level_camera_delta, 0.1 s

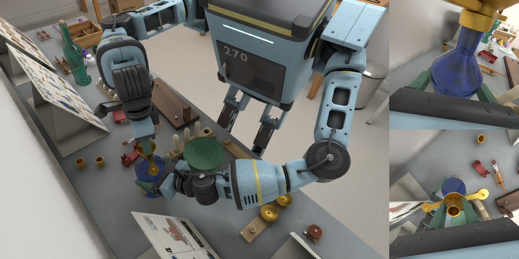R -123 544 436, 2 100 1, -35 0 94, 36. L -128 685 438, -82 34 46, 49 -1 87, 89. Base. Camera 776, 2 74 67, 100 -2 0

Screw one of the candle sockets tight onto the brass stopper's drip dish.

R500500500499445500500 L500500500500500500490 B500500500
